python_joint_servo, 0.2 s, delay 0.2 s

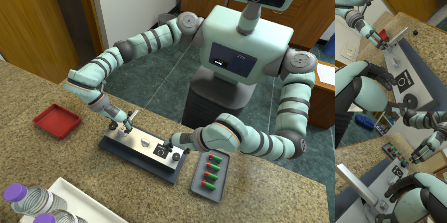R joints 81 51 -34 65 141 -116 -29, 623 -210 105, 0 0 -100, -13 99 1, 30, tips 13 18 104, 20 60 105, 6 61 105. L joints 82 31 -32 84 105 -102 15, 597 5 125, 0 0 -100, -29 96 0, 34, tips 13 -16 105, 20 -63 105, 5 -63 105. Torso joints 118. Base. Camera 852 72 646, -56 -27 -79, -52 85 8
right.servo_j([1.406, 0.892, -0.602, 1.140, 2.468, -2.025, -0.501])
right.gripper.move(0.030)
right.move_thumb(0.013, 0.018, 0.104)
right.move_index(0.020, 0.060, 0.105)
right.move_middle(0.006, 0.061, 0.105)
left.servo_j([1.429, 0.534, -0.553, 1.474, 1.834, -1.776, 0.265])
left.gripper.move(0.034)
left.move_thumb(0.013, -0.016, 0.105)
left.move_index(0.020, -0.063, 0.105)
left.move_middle(0.005, -0.063, 0.105)
torso.move(0.118)
base.move(0.000, 0.000, 0.000)

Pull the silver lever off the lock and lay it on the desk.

right.servo_j([1.371, 0.879, -0.595, 1.144, 2.432, -1.999, -0.534])
right.gripper.move(0.022)
right.move_thumb(0.013, 0.023, 0.104)
right.move_index(0.020, 0.056, 0.105)
right.move_middle(0.006, 0.056, 0.105)
